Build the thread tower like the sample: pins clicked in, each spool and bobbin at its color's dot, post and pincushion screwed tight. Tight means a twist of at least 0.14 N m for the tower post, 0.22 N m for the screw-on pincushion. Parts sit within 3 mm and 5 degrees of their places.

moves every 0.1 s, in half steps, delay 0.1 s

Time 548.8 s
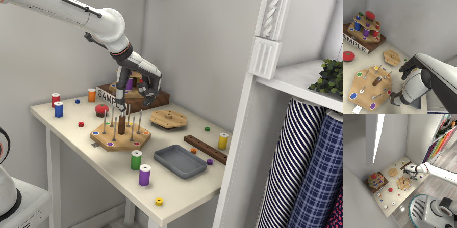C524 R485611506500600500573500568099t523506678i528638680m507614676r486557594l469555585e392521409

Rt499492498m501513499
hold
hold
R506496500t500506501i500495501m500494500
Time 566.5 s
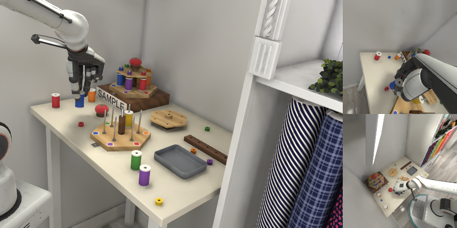C524 R436616529500600501505499600022t521542676i534586678m509585678r486560580l469559573e396521406

R552464464498466499500
R553462465497464501500
R556462463497464501500
R556464463498464499500
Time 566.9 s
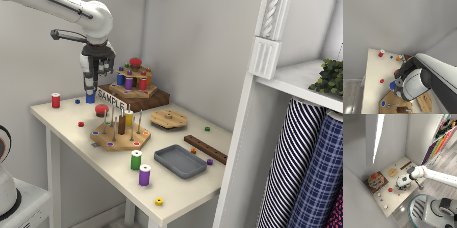C524 R446608523500600501482499598022t521542676i534586678m509585678r485561580l469560573e395521409

R552468464496468499500
R547474467496478501500
R536484474496488501500
R525498483
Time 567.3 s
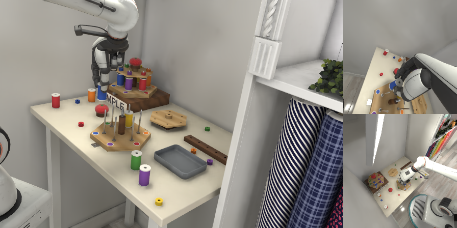C524 R458601515500600502462498593022t521542676i534586678m509585678r485561580l469560573e399520416

R514506490
Rt500514496m500494497
Rt500510498i499494498m500495498
hold
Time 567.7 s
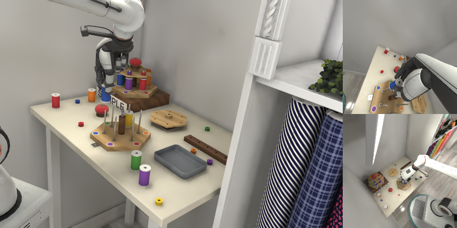C524 R460602514500600500462500592022t521542676i534586678m509585678r485561580l469560573e400520417

hold
Rt500511497
hold
hold
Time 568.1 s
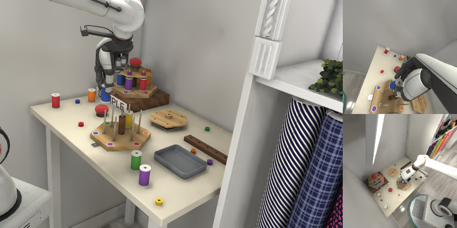C524 R460602514500600500462500592022t521542677i534585678m509585678r485561580l469560573e400520417

R501526498501500498500
R501550498
R498548499503500499500t501512497
R498532499t501514497m499494498
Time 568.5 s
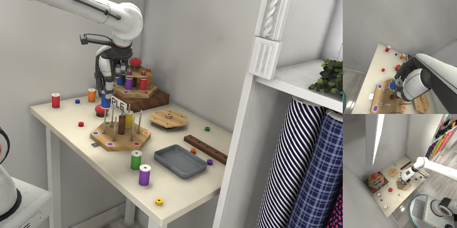C524 R460610514501600501462500592022t521542676i534585678m509585678r485561580l469560573e401520417

R499536497t501515497i498493498
R499548497t501511498i499495498m500495498
R496558499i499494498
R496562499t501512497
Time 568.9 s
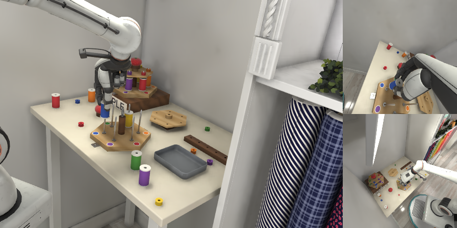C524 R459618514501600501462499592022t521542677i534586678m509585678r485561580l469560573e402520419

R497558497t501514496i499493498m500494497
R499548497t501516496i498492498m499493497
R498534499
R498522499t501515496
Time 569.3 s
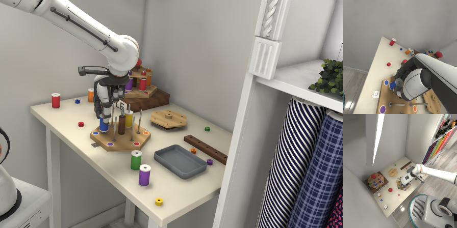C524 R459630514501600501462499592022t521542677i534586678m509585678r485561580l469560573e406520422

R501510498
R501502498t501510497i499494498m500495498
Rt501512497i499493498
Rt501513497m500494498
Rt501511497i499494498m500495498
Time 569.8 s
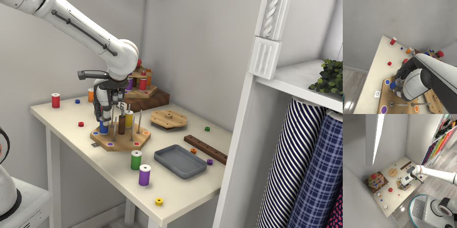C524 R459632514501600502462499592022t521542677i534586678m508585678r485561580l469560573e407520422

Rt500504499i500498499m500498499
R501498498t500499500i500501500m500501500
Rt500499500i500502500
Rt500498500m500502500
Rt500498500i500502500m500503500
Rt500495500i500507500m500508500r500499502l500499502
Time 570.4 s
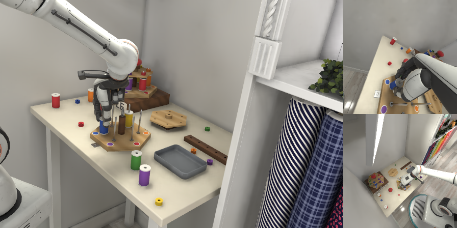C524 R459632514501600501462499592028t521539677i534588678m509588678r485561580l469560573e407520422

Ri500509500m500509500r500500505l500500504
Rt501502500i500502500m500502500r500497508l500499505
R498488499t501498500i500504500m500504500r500499504l502497508
R498470499t501493500i500508500m500508500r500500503l502497505
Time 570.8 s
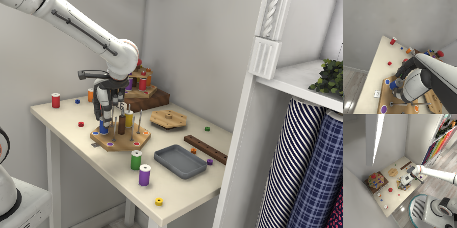C524 R459632514501600501462499592036t521537677i534594678m509594678r486559586l468558578e407520422

R500446500r500500503l501498504
R503426499t500496500l500500503
R511416487r500500503l500500502
R523418468497500501500r500500503
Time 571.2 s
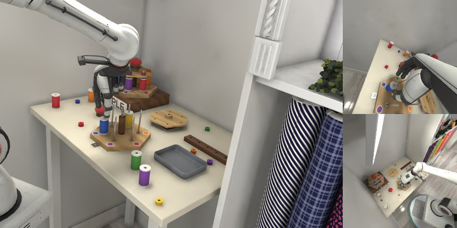C524 R459619514502600502462499592052t522530677i534603678m509603678r486559590l469556584e403520419

R541452444l501500501
R556496426r500499502
R561528417
R561536417r500499501
